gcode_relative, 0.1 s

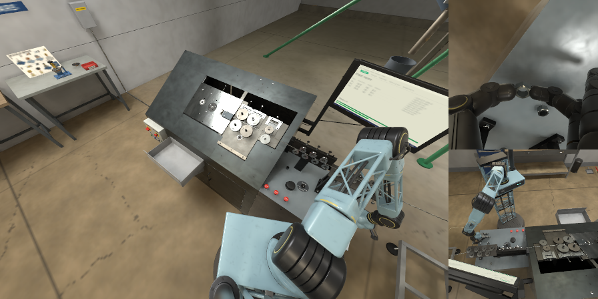R 360 -547 883, 11 4 -99, -13 99 2, 19, tips 0 -23 158, 30 109 170, 0 19 159, -30 104 172. Base. Camera 14 214 1940, 60 10 -80, 16 -99 0

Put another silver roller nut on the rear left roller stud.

G91 G1 X1.0 Y4.2 Z22.3 A-0.3 B-0.5 C0.0 S3.9
